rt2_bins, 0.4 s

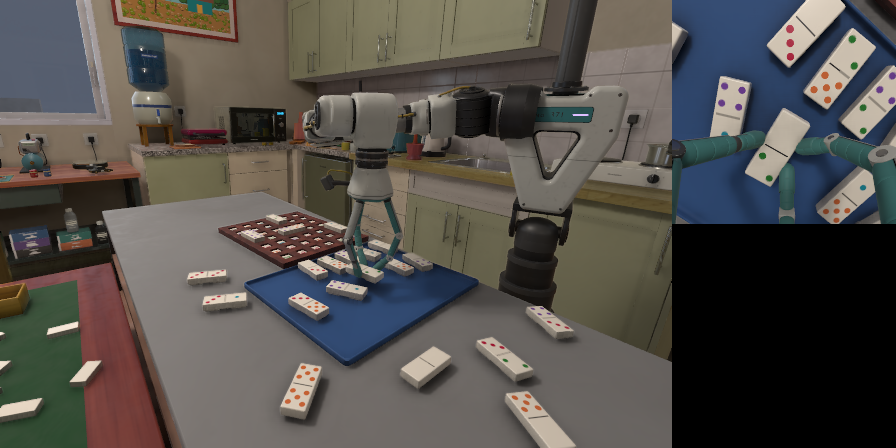R 471 -276 39, 0 0 -100, -99 10 0, 28, tips 0 -26 199, 13 12 198, -14 11 198. Base. Camera 1035 11 330, -80 -52 -30, -55 84 2

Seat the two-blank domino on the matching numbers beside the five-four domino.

0 102 80 147 128 128 180 236 128 128 128 129 126 127 127 126 128 128 128 128
